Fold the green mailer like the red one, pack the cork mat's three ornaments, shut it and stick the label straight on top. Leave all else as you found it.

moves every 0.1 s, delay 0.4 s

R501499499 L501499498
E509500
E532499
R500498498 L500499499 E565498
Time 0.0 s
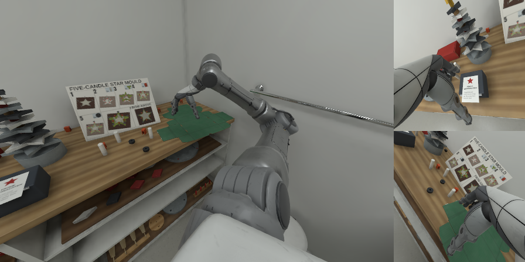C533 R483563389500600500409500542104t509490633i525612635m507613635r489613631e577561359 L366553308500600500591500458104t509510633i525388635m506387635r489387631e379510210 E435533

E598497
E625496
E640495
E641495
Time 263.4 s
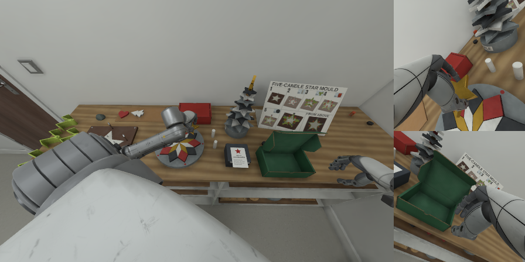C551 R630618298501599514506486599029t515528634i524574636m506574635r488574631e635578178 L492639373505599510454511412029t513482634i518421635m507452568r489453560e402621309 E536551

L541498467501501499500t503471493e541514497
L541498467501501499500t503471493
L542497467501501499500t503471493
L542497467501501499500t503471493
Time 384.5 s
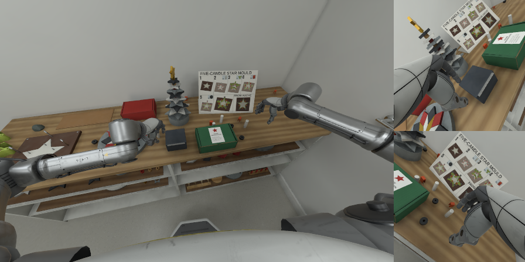C550 R588620382500600500467500594069t512508634i525594636m506594636r489594632e641568281 L451626353505599513467514407028t514480634i516419636m507453581r489457571e361582281 E494550

hold
hold
hold
L498499498
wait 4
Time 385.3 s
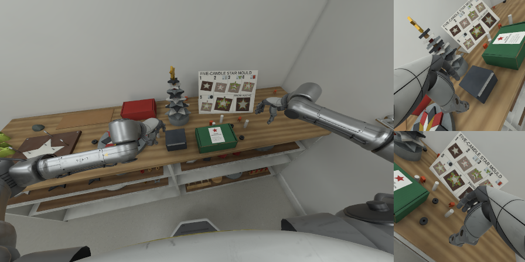C550 R588620382500600500467500594069t512508634i525594636m506594636r489594632e641568281 L451626353505599513467514407039t512487634i516411636m507453581r489457571e361582281 E494550

hold
hold
hold
hold
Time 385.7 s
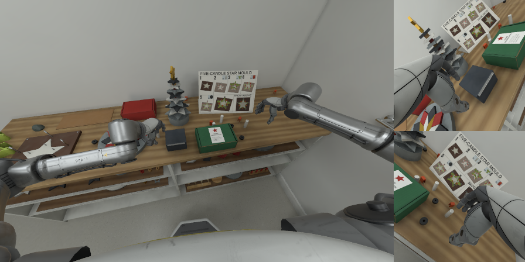C550 R588620382500600500467500595069t512508634i525594636m506594636r489594632e641568282 L450626353505599513467514407039t512487634i516411636m507453581r489457571e361582281 E494550

hold
hold
hold
hold
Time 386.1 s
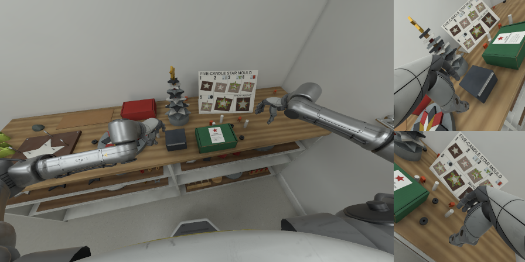C550 R588620382500600500467500594069t512508634i525594636m506594636r489594632e641568281 L450626353505599513467514407039t512487634i516411636m507453581r489457571e361582281 E494550

done
